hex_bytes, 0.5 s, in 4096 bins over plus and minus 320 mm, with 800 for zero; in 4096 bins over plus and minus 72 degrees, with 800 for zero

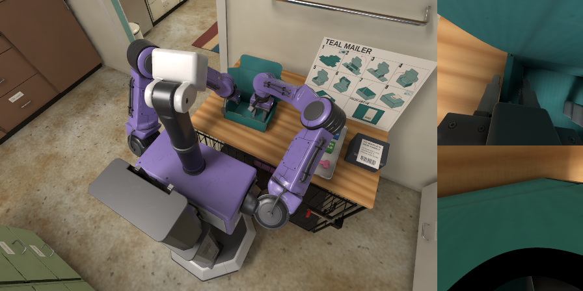R 150 783 652, 0 100 0, 88 0 -47, 40. L 30 756 742, 22 87 44, 89 1 -46, 33. Base. Camera 798, -6 85 53, 100 7 0

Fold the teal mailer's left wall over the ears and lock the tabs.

8057FC80080080080092B7FD7FC80A80A814809AC8800800800
